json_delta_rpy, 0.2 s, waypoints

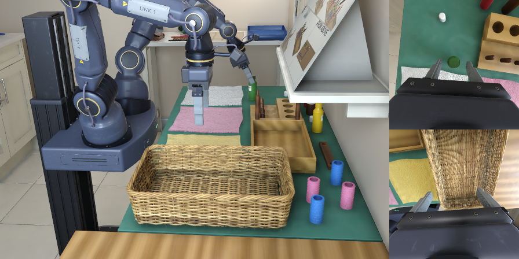R 401 -383 230, 0 0 -100, 0 -100 0, 110. L 518 368 96, 42 4 -91, 9 -100 0, 60. Base. Camera 523 -1398 611, -13 91 -39, 99 12 -4

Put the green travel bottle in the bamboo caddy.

{"right": {"position": {"x": 0.0, "y": 0.1, "z": 0.0}}, "left": {"position": {"x": 7.7, "y": 1.2, "z": -17.9}, "rotation": {"roll": 0.1, "pitch": -0.1, "yaw": 0.0}}, "base": {"forward": 0.1, "left": 0.2, "turn_left": 0.0}}
